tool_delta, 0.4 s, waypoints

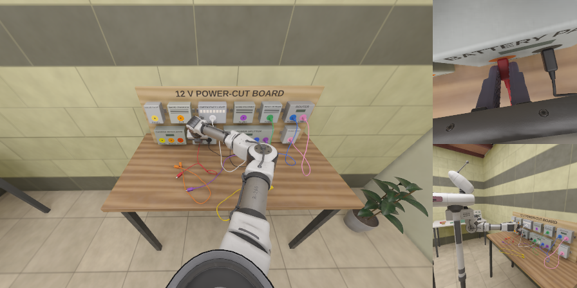R -105 566 694, -1 86 50, 100 1 1, 13. Base. Camera 1441, 0 65 76, 100 0 0

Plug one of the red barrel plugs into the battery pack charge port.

R501500500501503499514 B501500500
